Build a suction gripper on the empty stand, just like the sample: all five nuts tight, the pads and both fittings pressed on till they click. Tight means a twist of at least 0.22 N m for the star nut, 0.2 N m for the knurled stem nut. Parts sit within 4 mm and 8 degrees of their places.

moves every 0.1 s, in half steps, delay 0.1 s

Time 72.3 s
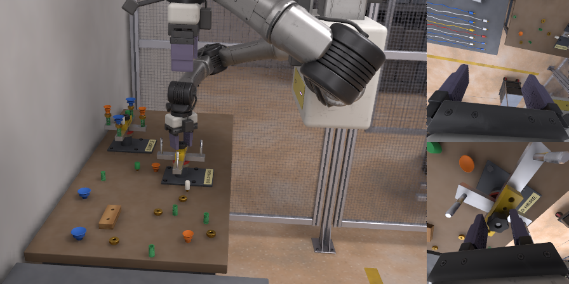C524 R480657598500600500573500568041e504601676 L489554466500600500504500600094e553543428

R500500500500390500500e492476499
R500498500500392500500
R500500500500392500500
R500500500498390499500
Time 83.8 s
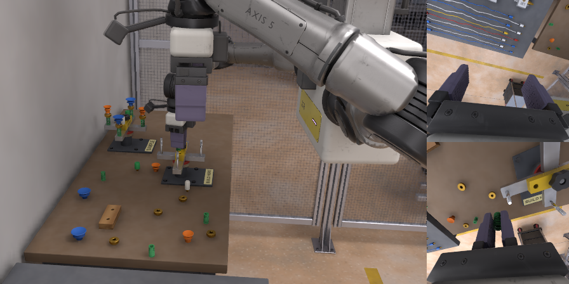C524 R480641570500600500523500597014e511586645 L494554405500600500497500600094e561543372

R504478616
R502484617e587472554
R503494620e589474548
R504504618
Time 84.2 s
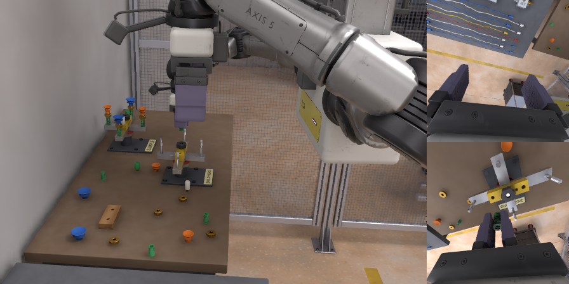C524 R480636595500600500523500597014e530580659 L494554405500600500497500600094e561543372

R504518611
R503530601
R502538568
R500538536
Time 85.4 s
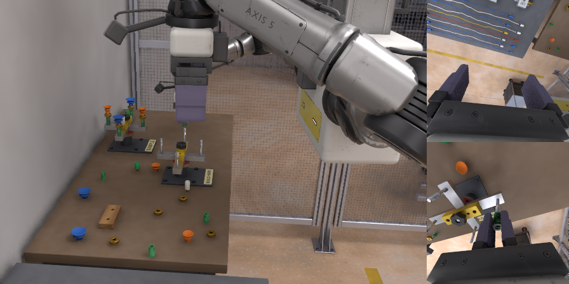C524 R481645623500600500523500597014e548579666 L494554405500600500497500600094e561543372

R500528500
R502534501
R500538500
R500540500
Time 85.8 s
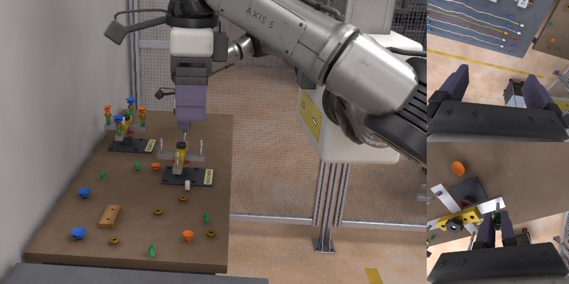C524 R481651623500600500523500597014e547581666 L494554405500600500497500600094e561543372

R500538500
R500532500
R500522500
R500510500
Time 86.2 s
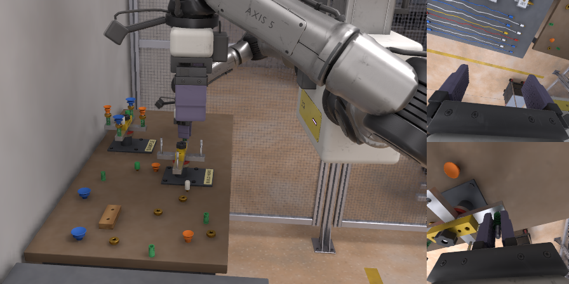C524 R481659623500600500523500597014e545583665 L494554405500600500497500600094e561543372

hold
hold
R500502500500500500510
R500502500500500500509
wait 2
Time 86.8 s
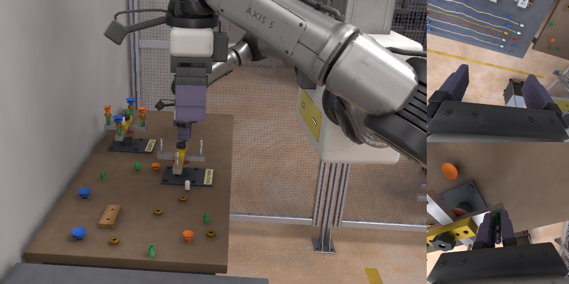C524 R481660623500600500523500597014e545583665 L494554405500600500497500600094e561543372

hold
hold
R500484500
R500458500
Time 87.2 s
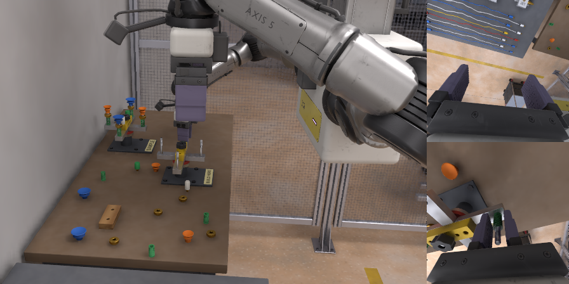C524 R481661623500600500523500597023e545583665 L494554405500600500497500600094e561543372

R496440499500494500505
R491436497500482500500
R471450486500464500500
R441476469500444500500e440500479
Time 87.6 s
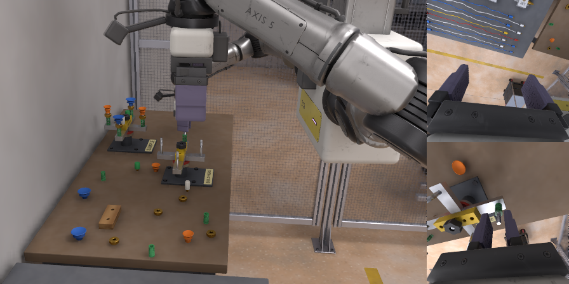C524 R481650623500600500517500599027e546581666 L494554405500600500497500600094e561543372

R414500455501432498500e409508464
R399514448500430500500
R398526446500434500500
R398532446500438500500
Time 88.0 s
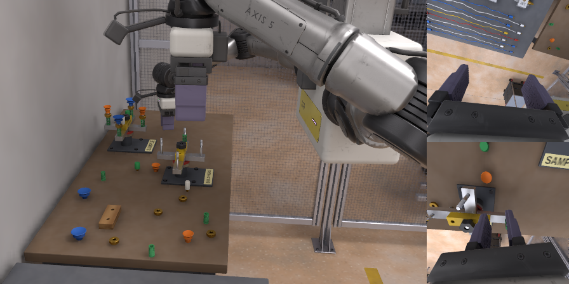C524 R464648614500600500471500596028e530582659 L494554405500600500497500600094e561543372

R398534446500442500500
R398538448499446502500
R399544448499450502500
R403548449499454502500
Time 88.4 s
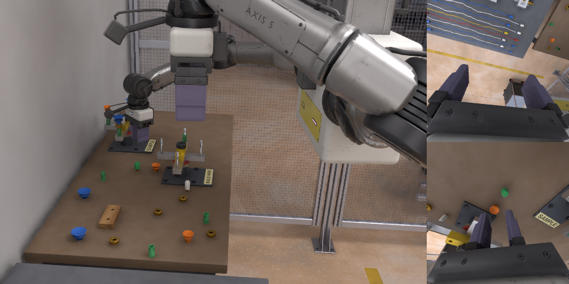C524 R442655603501600500433501574028e510588643 L494554405500600500497500600094e561543372

R407552451499466502500
R412556455501482503500
R430554463
R457550477
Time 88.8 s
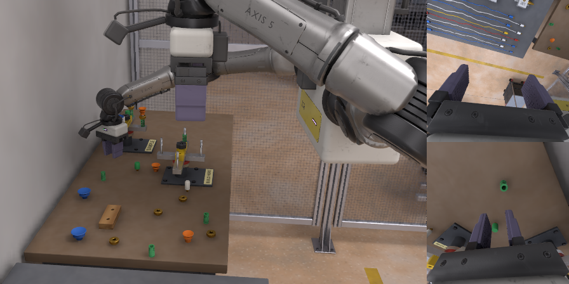C524 R422666592501600499417501555028e494596622 L494554405500600500497500600094e561543372

R480536491
R494518500
R497504501500500500500
hold
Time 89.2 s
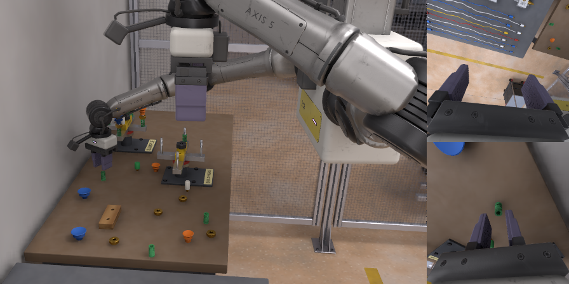C524 R416673589500600500416500555028e490600610 L494554405500600500497500600094e561543372

hold
hold
hold
hold
R499500502
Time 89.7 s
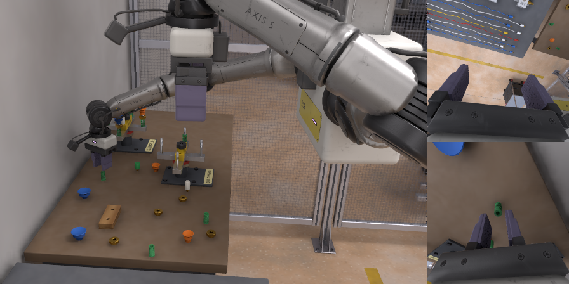C524 R416673589500600500416500555028e490600610 L494554405500600500497500600094e561543372

hold
R499500502
hold
hold
R500516500
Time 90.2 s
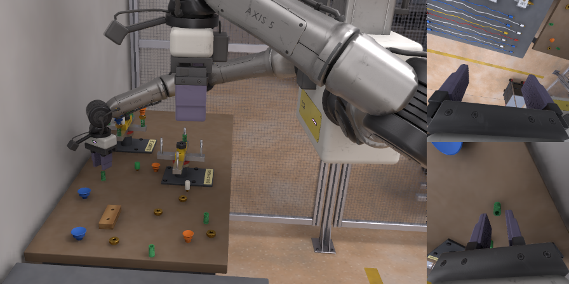C524 R416673589500600500416500555028e490600610 L494554405500600500497500600094e561543372

R501530498
R503536497
R501534498
R499526502
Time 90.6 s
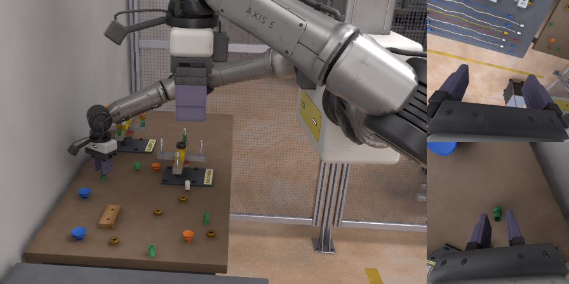C524 R416678589500600500416501555028e490603607 L494554405500600500497500600094e561543372

R500516500
R500508500
hold
hold
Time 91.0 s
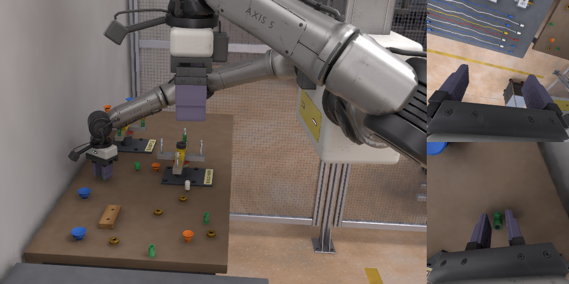C524 R416682589500600500416501555028e490605605 L494554405500600500497500600094e561543372

R500500500500500500472
hold
hold
hold
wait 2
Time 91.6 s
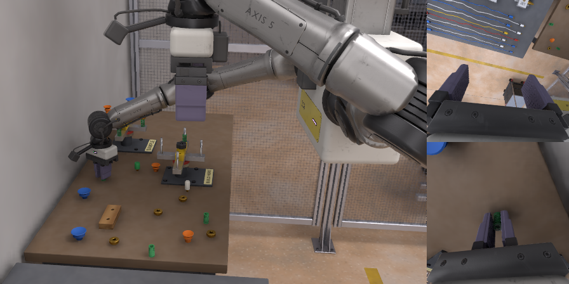C524 R416682589500600500416501555014e490605605 L494554405500600500497500600094e561543372

R500496500
R507478498
R516456497
R537440492
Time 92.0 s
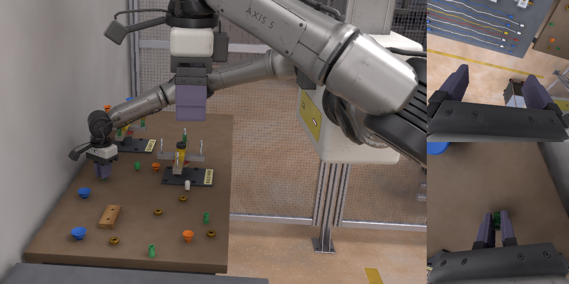C524 R417680589500600500416500555014e491604607 L494554405500600500497500600094e561543372

R560434485e526452585
R579436481
R586436479
R591438476
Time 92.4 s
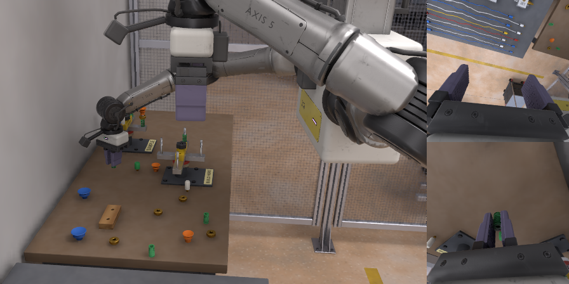C524 R428667586499600500416499555014e496595624 L494554405500600500497500600094e561543372

R591440476
R593444477
R593448475
R596450474
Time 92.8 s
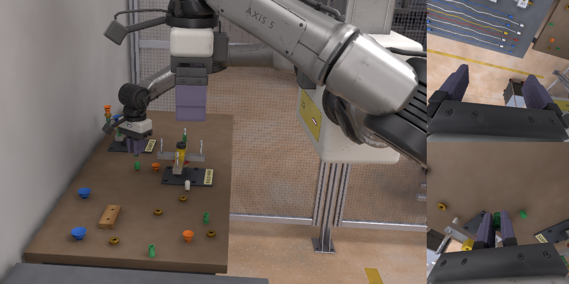C524 R448654581500600500416500555014e504588637 L494554405500600500497500600094e561543372

R596454474
R595462476e523480525
R588474478
R567492483
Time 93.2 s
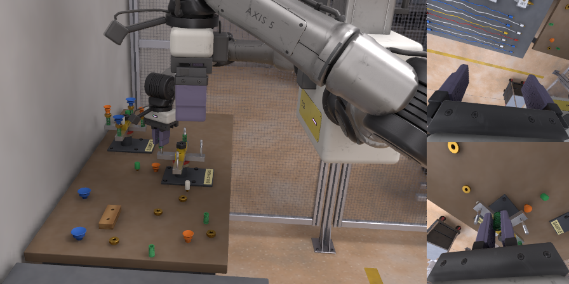C524 R468644576499600500416500555014e510584645 L494554405500600500497500600094e561543372

R542508489
R519512494
hold
hold
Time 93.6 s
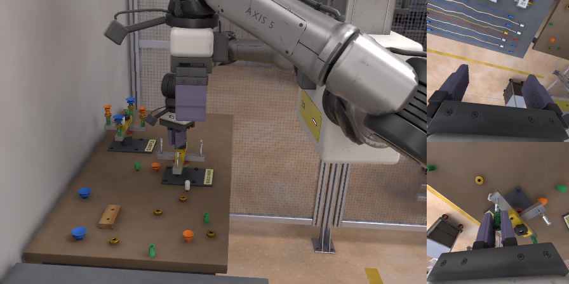C524 R478644574500600500416500555014e513584647 L494554405500600500497500600094e561543372

hold
R500508500
R501516498
R503524499
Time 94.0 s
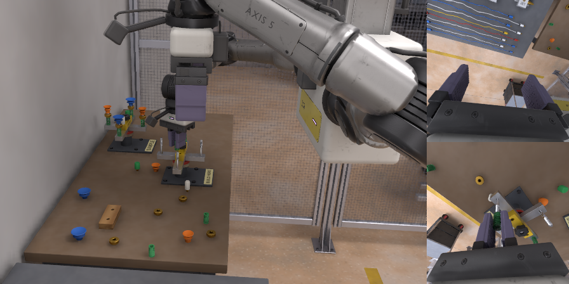C524 R478646574500600500416501555014e512585646 L494554405500600500497500600094e561543372

R500528500
R499534502
R500540500
R500540500
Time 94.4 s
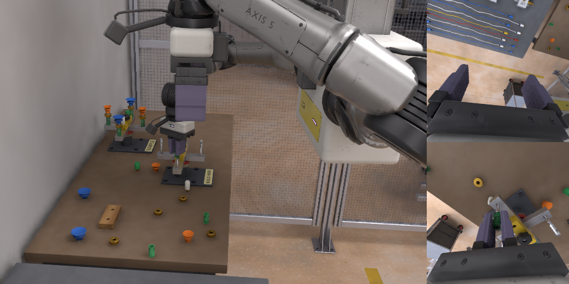C524 R478652574501600500416501555014e512588646 L494554405500600500497500600094e561543372

R500540500
R500530500
R500522500
hold
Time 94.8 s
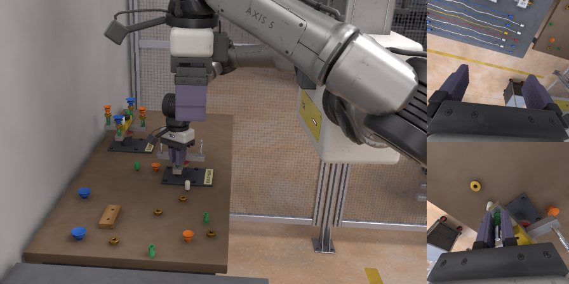C524 R478660573501600500416501555014e512592645 L494554405500600500497500600094e561543372

hold
R500500500
hold
R500500500500500500510
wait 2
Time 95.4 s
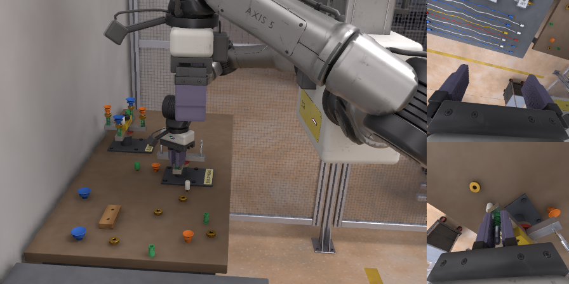C524 R478661573500600500416500555014e512592645 L494554405500600500497500600094e561543372

hold
R500496500
R500476500
R500452500500500500504
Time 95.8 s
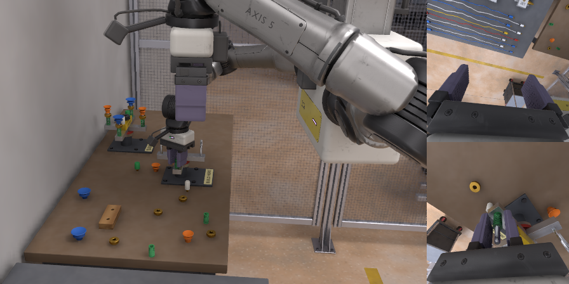C524 R478660573500600500416500555024e512592645 L494554405500600500497500600094e561543372

R501434498e498466506
R506430489e493462502
R518450466
R531480441
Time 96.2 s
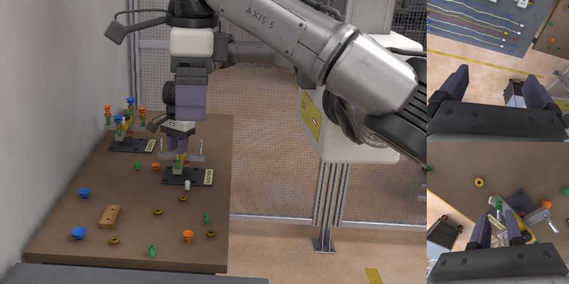C524 R479648573500600500416500555028e512586646 L494554405500600500497500600094e561543372

R543510420
R547530413
R548544411
R547550413500500500500
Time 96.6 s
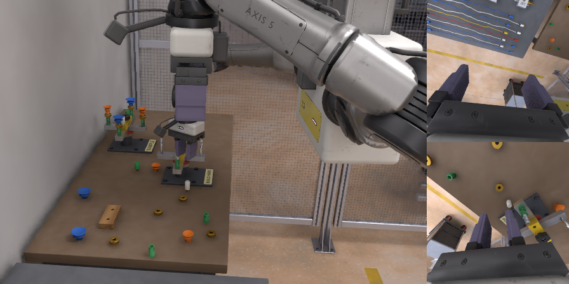C524 R487648557500600500416500555028e503589637 L494554405500600500497500600094e561543372

R546556416
R543562420e468552421
R538566428
R534566440
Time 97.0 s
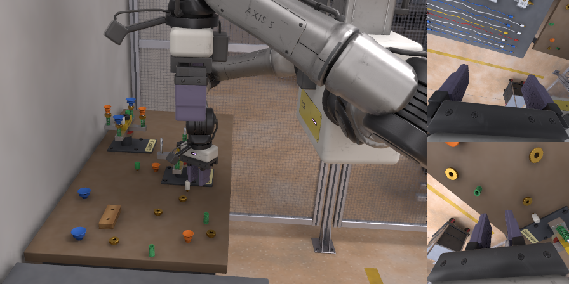C524 R497660539500600500416500555028e495601620 L494554405500600500497500600094e561543372

R525556460
R512542479
R503522492
hold
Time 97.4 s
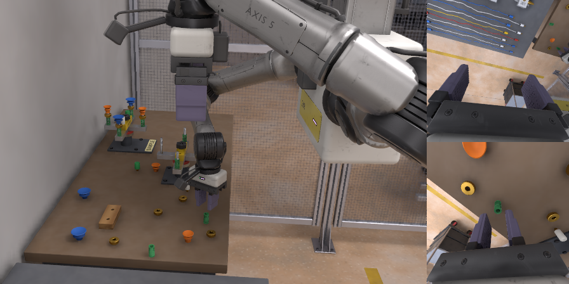C524 R502672530500600500416500555028e494610610 L495554405500600500497500600094e561543372

hold
R499514502
R499530504
R501536503
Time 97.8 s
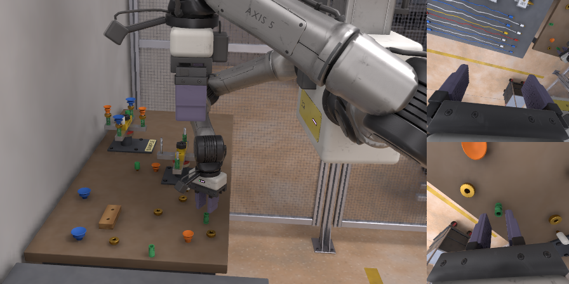C524 R502674530500600500416500555028e495611610 L494554405500600500497500600094e561543372

R502534501
R500526500
R500516500500500500472
R500506500
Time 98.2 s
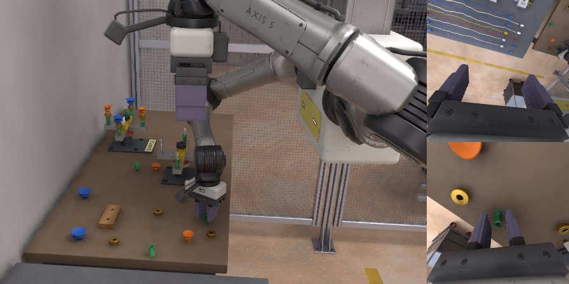C524 R502681530500600500416500555028e496615609 L494554405500600500497500600094e561543372

hold
hold
hold
hold
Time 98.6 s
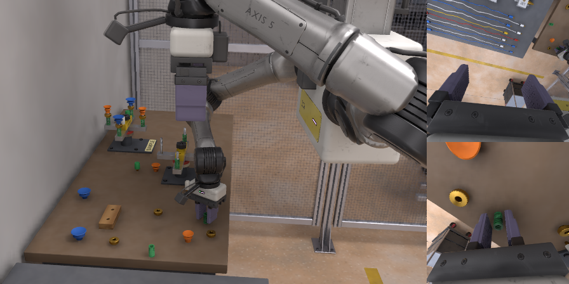C524 R502682530500600500416500555021e497615609 L494554405500600500497500600094e561543372

hold
hold
R499496502
R497472503
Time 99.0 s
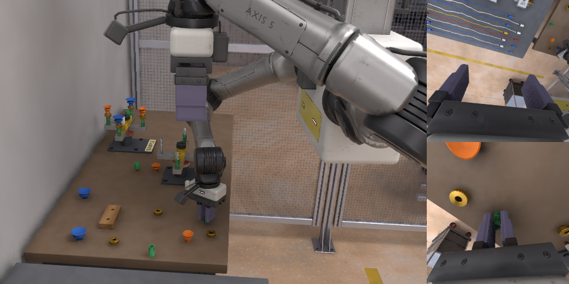C524 R502682530500600500416500555014e497615609 L494554405500600500497500600094e561543372

R495444509
R484418526e487444531
R474404546
R465404564
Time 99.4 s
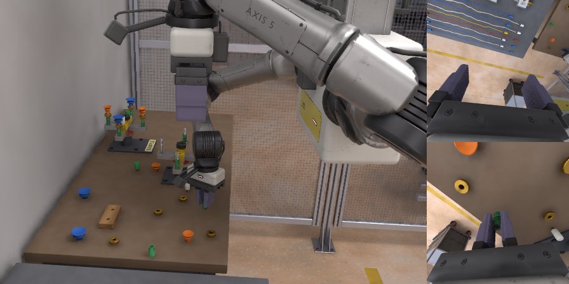C524 R500668534500600500416500555014e495609613 L495554405500600500497500600094e561543372

R459414577
R453424585
R450430590
R448438594
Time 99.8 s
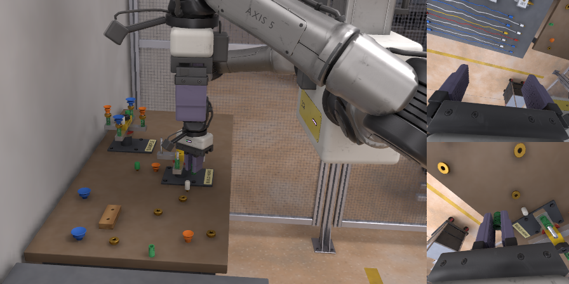C524 R491650551500600500416500555014e499594629 L494554405500600500497500600094e561543372

R446446595
R444454599e554454563
R444460601
R442470605
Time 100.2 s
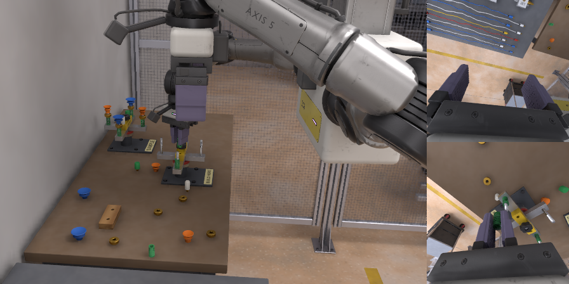C524 R479639572500600500416500555014e510583644 L494554405500600500497500600094e561543372

R442484605
R444506601
R450528589
R467542558
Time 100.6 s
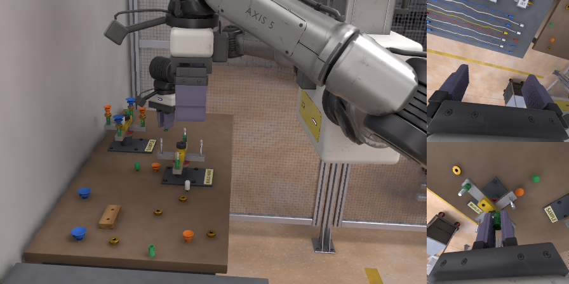C524 R467637594501600499416501555014e520580653 L494554405500600500497500600094e561543372

R484544528
R495530507
hold
hold
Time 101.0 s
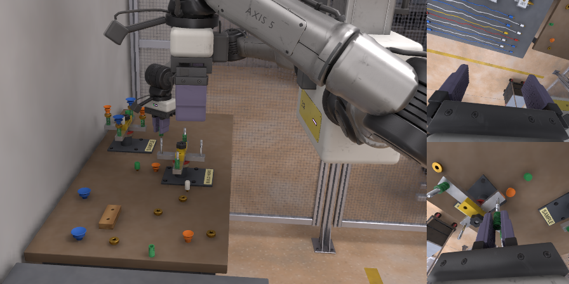C524 R463644599500600500416500555014e522582654 L494554405500600500497500600094e561543372

hold
hold
hold
R501500498
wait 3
R500508500
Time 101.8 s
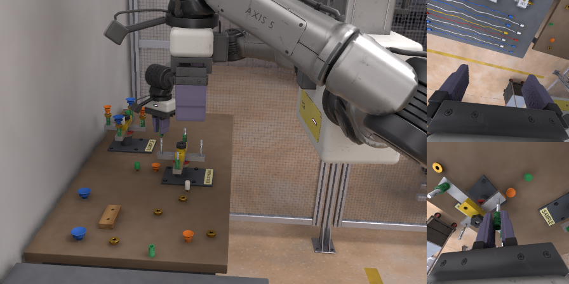C524 R463644599500600500416500555014e522582654 L494554405500600500497500600094e561543372

R500518500
R500524500e495502496
R500528500
R500534500
